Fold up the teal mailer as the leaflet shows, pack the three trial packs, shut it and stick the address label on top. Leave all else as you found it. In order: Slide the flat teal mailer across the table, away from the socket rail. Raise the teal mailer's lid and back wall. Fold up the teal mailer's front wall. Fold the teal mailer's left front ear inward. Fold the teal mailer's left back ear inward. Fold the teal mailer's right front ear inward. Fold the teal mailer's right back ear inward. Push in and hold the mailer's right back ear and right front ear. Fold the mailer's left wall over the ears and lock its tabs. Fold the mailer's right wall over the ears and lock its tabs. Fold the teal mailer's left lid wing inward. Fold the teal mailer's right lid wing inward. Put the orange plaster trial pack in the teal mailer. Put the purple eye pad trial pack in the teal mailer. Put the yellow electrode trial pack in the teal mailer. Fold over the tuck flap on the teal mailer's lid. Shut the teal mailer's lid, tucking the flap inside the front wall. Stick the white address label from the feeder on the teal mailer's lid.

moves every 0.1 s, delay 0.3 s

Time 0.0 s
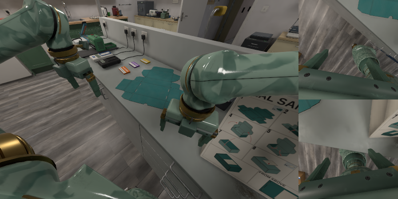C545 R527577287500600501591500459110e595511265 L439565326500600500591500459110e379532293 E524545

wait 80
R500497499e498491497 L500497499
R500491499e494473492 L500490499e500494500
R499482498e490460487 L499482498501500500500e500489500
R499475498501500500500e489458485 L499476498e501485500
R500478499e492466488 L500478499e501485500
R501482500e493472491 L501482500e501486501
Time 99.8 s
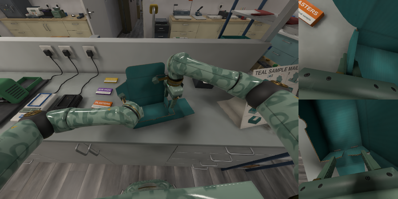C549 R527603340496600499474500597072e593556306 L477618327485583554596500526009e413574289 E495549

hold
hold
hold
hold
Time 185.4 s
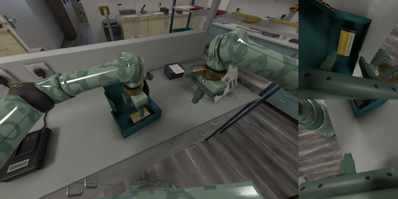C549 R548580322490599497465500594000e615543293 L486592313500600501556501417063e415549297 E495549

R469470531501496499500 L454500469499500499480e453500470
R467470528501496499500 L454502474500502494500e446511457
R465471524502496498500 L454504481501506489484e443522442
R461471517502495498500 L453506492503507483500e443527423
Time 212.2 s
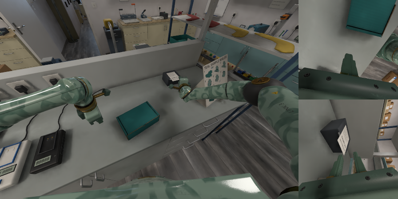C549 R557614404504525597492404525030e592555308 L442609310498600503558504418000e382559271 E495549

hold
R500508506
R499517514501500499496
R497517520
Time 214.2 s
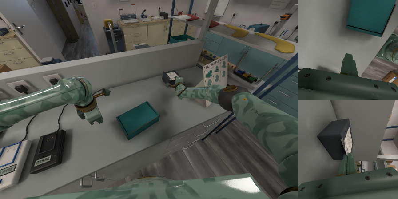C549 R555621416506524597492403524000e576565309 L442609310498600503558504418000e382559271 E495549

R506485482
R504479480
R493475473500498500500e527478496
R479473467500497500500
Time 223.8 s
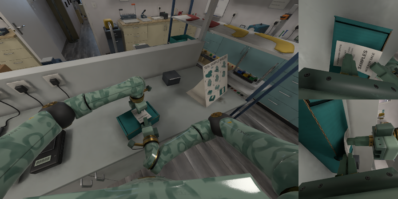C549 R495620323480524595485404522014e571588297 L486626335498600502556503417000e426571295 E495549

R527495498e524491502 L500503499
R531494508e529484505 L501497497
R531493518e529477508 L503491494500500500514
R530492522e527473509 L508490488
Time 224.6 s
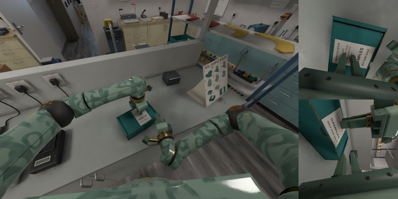C549 R512616327480524595485403521014e587578299 L488624332498600503556503417014e425570296 E495549

R527491523500501500540 L501508499
R527490523500501500522e525477494 L499498501
R527489523500500500526e526480490 L497491503500500500536
R523491520e523485489 L496489506
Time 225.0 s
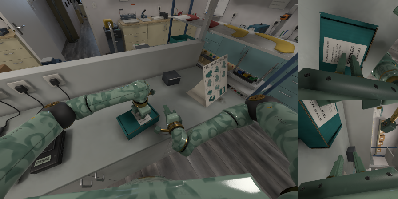C549 R525613337480524595485403521036e598566301 L491626328498600503556503417014e427572295 E495549

R517493514e518492489 L496493506500500500540
R509495508 L496498504500500500534
L497501503
R501500500 L498504502
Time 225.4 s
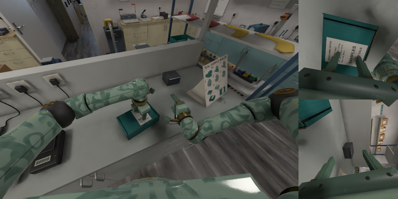C549 R535609347480524595485403521080e608557298 L490624329498600503556503417050e426570296 E495549

L500507500
L501508499
L500507499
L499505500
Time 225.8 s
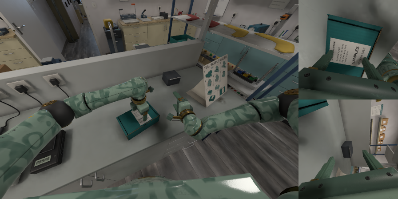C549 R538608349480524595485403521080e611556296 L489624331498600503556503417084e426570296 E495549

L499505500
hold
L499506500
hold
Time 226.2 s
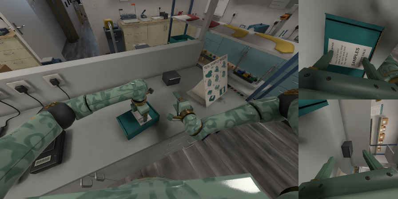C549 R538608349480524595485403521080e611556296 L489627331498600503556503417084e426571295 E495549

hold
hold
hold
R499500501
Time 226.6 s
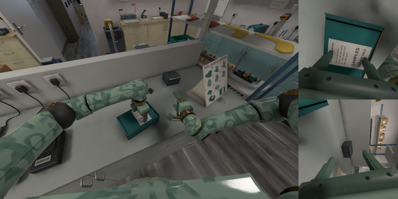C549 R538608350480524595485403521080e611556296 L489627331498600503556503417084e426571295 E495549

hold
hold
hold
L497490498500500498500
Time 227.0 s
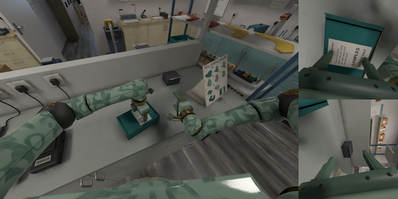C549 R538608350480524595485403521080e610557296 L489627331498600503556503417084e426571295 E495549

L492475495501500497503
L479465488502500496500e467486496
L464467478502500496500e455487489
L453478472501500496500e444492478
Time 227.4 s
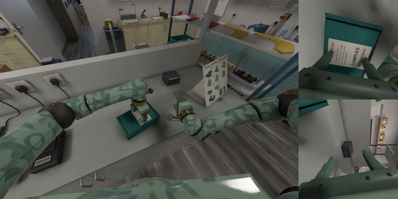C549 R538608349480524595485403521080e610557296 L488625330499600502556503417084e425571295 E495549

L447490469501500497500e442497468
L446497468501500497500
L446498467501500497503
L445498466500500496500
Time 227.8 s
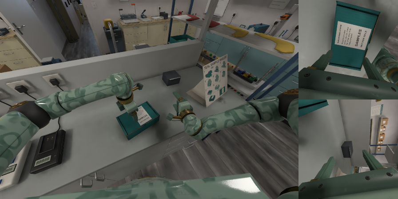C549 R538608350480524595485403521080e610556296 L475613323505600506557502418087e407566290 E495549

L446498468500500496500
L454498473501500497500
L466498479501500497500
L481499488
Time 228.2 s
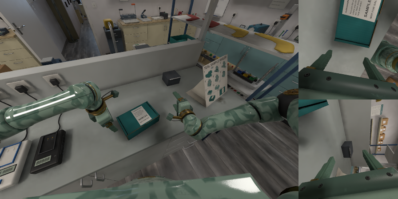C549 R538608350480524595485403521080e610557296 L452612309510599508557501418090e383564270 E495549

L493500495
hold
hold
hold
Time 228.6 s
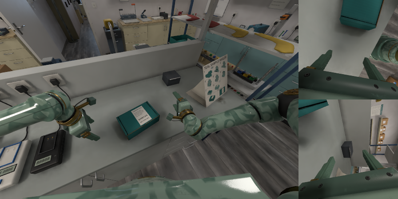C549 R538608350480524595485403521080e611557296 L438611300515598510557500418090e371559252 E495549

hold
hold
hold
hold
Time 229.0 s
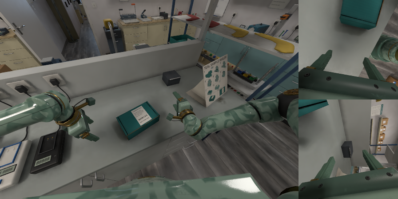C549 R538608350480524595485403521080e610557296 L437611300514599509557500418090e371559252 E495549

hold
hold
hold
hold
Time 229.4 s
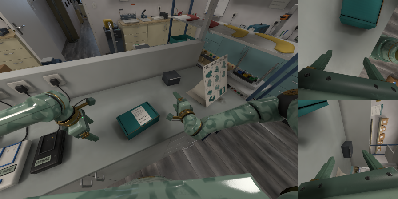C549 R538608350480524595485403521080e610557296 L437611300514599509557500418090e371559252 E495549

hold
hold
hold
hold
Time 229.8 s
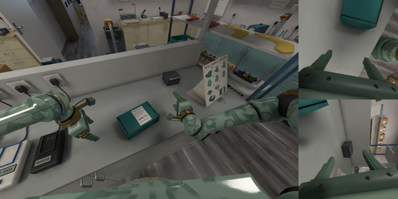C549 R538608350480524595485403521080e610557296 L437611300514599509557500418090e371559252 E495549

hold
hold
hold
hold
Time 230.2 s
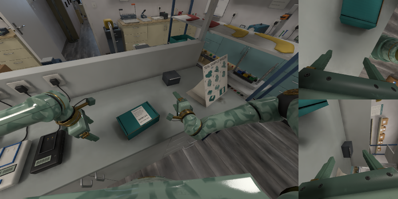C549 R538608350480524595485403521080e610557296 L437611300514599509557500418090e371559252 E495549

hold
hold
hold
hold
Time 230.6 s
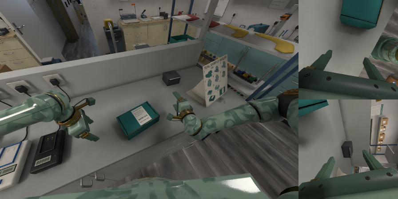C549 R538608350480524595485403521080e610557296 L437611300514599509557500418090e371559252 E495549

hold
hold
hold
hold
